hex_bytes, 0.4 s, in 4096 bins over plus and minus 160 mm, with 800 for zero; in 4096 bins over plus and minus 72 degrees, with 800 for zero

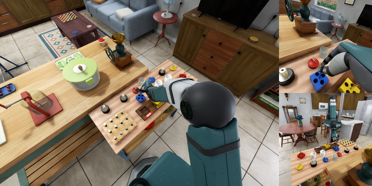R 12 681 463, -46 88 15, 30 -1 95, 0, tips 15 37 125, 16 54 126, 6 44 70. Base. Head 50 57. Camera 805, 0 84 54, 100 0 0

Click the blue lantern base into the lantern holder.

8277F980A88C68F684FFF800800800800800800800800800800800800800800
